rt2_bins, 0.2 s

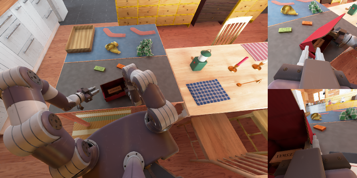R 482 -177 99, 99 1 -12, 0 -100 -1, 6. L 446 72 199, 47 -69 -55, -85 -53 -7, 26. Base. Camera -7 -36 851, 45 -20 -87, -42 -91 -1

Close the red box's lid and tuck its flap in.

0 128 128 128 128 128 128 241 137 131 135 137 139 102 183 128 128 128
